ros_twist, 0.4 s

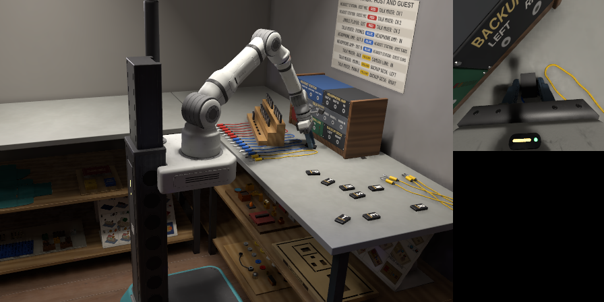R 667 185 18, 26 -24 -94, -68 -74 0, 39. Base. Camera -491 -1542 796, 36 85 -38, 92 -38 3

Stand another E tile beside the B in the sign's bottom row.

twist: {linear: {x: 0.000, y: 0.000, z: 0.010}, angular: {x: 0.00, y: 0.00, z: 0.00}}
gripper: {position: 0.022}
cmd_vel: {linear: {x: 0.000, y: 0.000}, angular: {z: 0.000}}
